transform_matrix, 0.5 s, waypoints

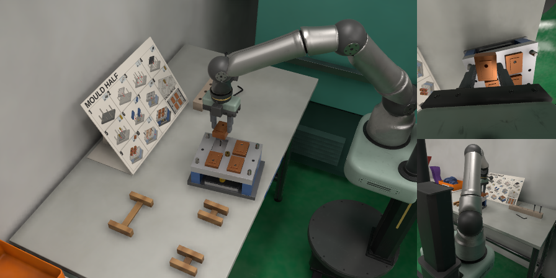R 540 338 1016, -5 2 -100, -100 -3 5, 44. Base. Camera 140 1263 1991, 30 -63 -72, -90 -43 0
matrix: 0.031 -0.998 -0.047 0.540 -0.999 -0.032 0.019 0.338 -0.021 0.046 -0.999 1.016; gripper: 0.044
base: 0.000 0.000 0.000

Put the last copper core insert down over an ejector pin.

matrix: 0.153 -0.987 -0.053 0.536 -0.988 -0.155 0.023 0.366 -0.031 0.049 -0.998 1.007; gripper: 0.034
base: 0.000 0.001 0.000
